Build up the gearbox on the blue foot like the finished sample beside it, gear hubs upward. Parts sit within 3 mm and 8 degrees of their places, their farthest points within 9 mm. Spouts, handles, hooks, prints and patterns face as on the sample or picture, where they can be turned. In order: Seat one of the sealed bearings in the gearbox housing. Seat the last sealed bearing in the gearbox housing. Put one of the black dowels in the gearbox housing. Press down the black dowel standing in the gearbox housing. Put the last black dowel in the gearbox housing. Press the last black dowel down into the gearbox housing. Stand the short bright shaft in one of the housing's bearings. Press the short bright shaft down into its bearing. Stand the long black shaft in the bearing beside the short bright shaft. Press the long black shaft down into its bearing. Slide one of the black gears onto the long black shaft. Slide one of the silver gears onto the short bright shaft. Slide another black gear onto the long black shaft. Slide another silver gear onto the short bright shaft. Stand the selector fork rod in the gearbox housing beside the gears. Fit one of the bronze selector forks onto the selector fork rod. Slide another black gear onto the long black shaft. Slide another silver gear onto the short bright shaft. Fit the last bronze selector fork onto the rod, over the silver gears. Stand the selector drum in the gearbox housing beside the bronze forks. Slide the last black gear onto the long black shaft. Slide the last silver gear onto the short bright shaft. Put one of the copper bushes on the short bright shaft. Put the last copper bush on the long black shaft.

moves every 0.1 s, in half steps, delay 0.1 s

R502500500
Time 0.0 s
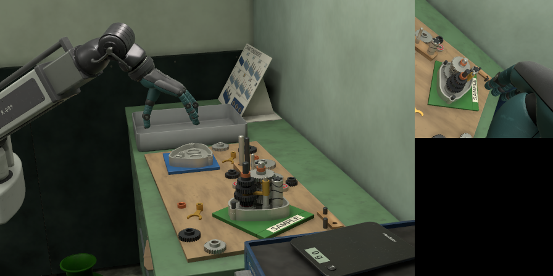C517 R476591591500600500598500521093t515490622i521603619m504605623r487605619l472601598e430553590

R502496500
R502482500e500480500
R502464502e500464500
R502454502e500454500
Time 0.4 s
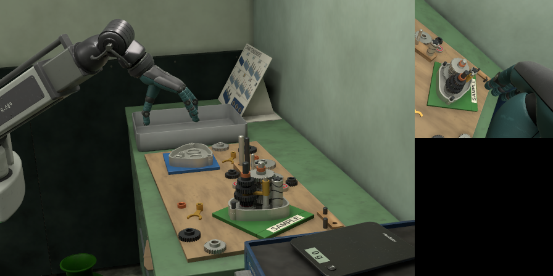C517 R476588591501600500598499521093t515490622i521603619m504605623r487605619l472601598e430551590

R502454500e500454500
R502458500e502458500
R502470500e500468500
hold
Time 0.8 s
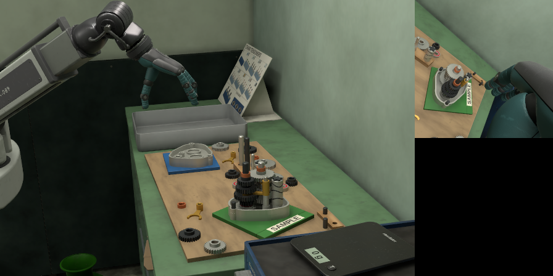C517 R476578591501600500598499521093t515490622i521603619m504605623r487605619l472601598e430541590

hold
hold
hold
hold
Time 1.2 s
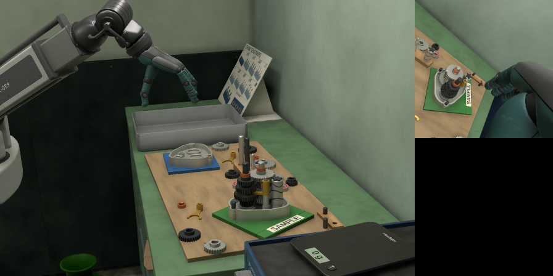C517 R476578591501600500598500521093t515490622i521603619m504605623r487605619l472601598e430539590

R500480506
R497462514498498500500
R490458531494496500500
R484462549492494501500
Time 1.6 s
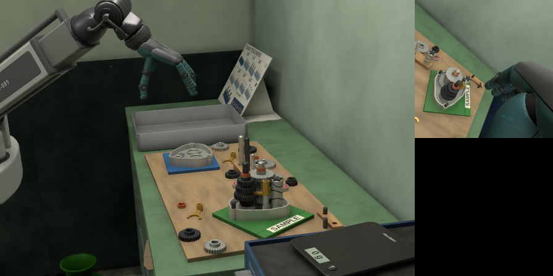C517 R475572593501600499598500522093t515490622i521603619m504605623r487605619l472601598e429536591

R475462568488490501500
R472460578486490501500
R468458583486490499500
R468456583486488499500
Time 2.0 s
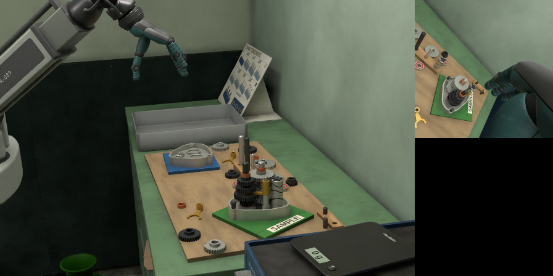C517 R469563607501599489596502528093t515490622i521603619m504605623r487605619l472601598e425528604

R468458583488488499500
R470458584488488499500
R470460578488490499500
R471462574488490499500
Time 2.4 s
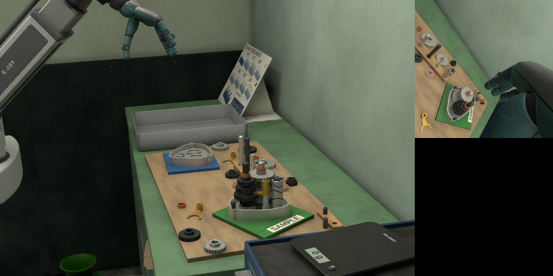C517 R461554625504598479593504536093t515490622i521603619m504605623r487605619l472601598e418521622

R478470560490492501500
R485480543494494500500
R495490520
hold
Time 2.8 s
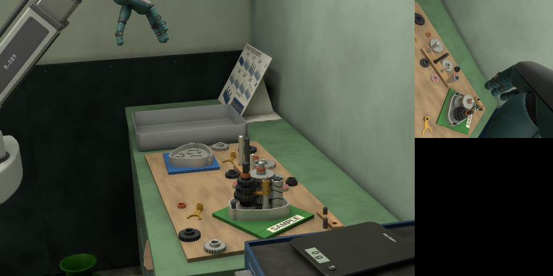C517 R456548637506596472591506541093t515490622i521603619m504605623r487605619l472601598e413516634

hold
hold
hold
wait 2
R506502500
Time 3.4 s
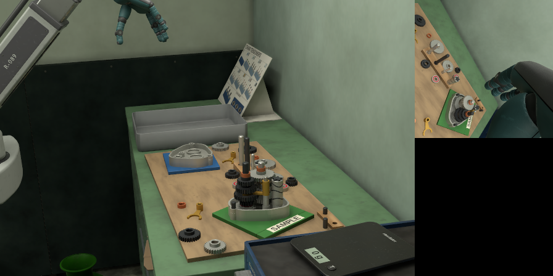C517 R456548637506596473591506541093t515490622i521603619m504605623r487605619l472601598e413515635

hold
hold
R504500498
hold
B504498500
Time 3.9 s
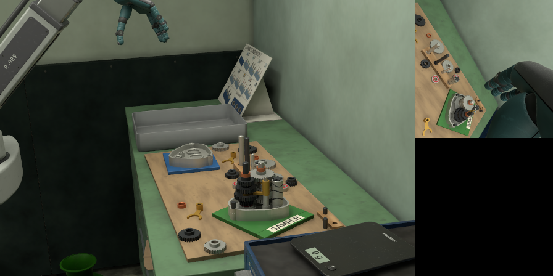C517 R457548637506596473591506541093t515490622i521603619m504605623r487605619l472601598e413515635

B514491500
B526482500
B535476500
B537475500
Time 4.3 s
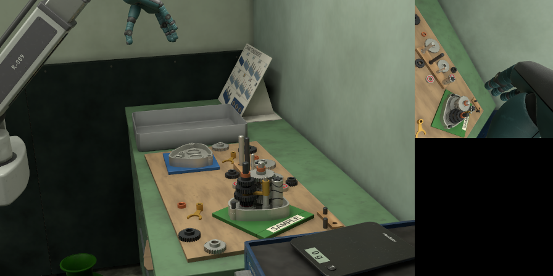C517 R465548633506596473591506541093t515490622i521603619m504605623r487605619l472601598e420515632

B530480499
B519487499
hold
hold
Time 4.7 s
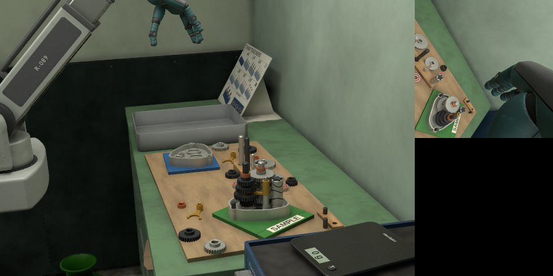C517 R479548627506596473591506540093t515490622i521603619m504605623r487605619l472601598e434515626

hold
hold
hold
hold
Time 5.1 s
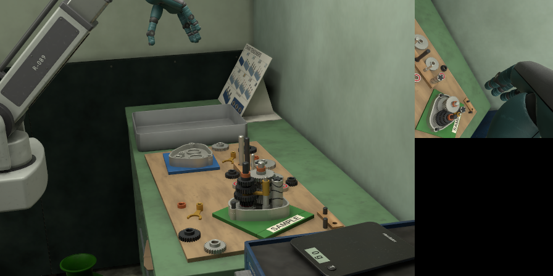C517 R478548628506596473591506540093t515490622i521603619m504605623r487605619l472601598e434515626

R502500500
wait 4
Ri501500500r500495501l500499500
Rm501500500r500474502l501486506
Ri502500500m502500500r501442488l504458504
